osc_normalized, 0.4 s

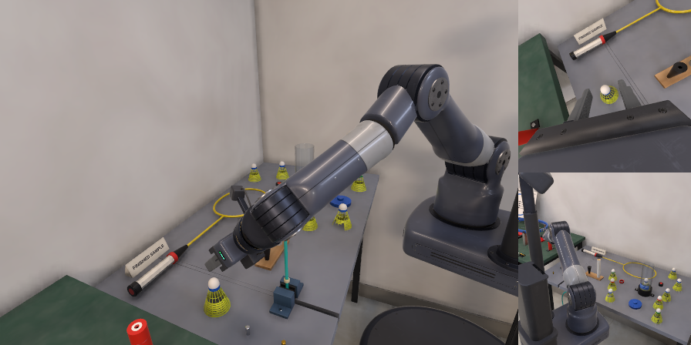R 383 600 147, 71 4 -70, 5 -100 0, 50. Base. Camera -30 882 526, 66 -66 -36, -72 -69 -6

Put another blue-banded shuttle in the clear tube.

[0.018, 0.061, -0.187, 0.003, -0.014, 0.056, 0.08, 0.000, 0.000, 0.000]
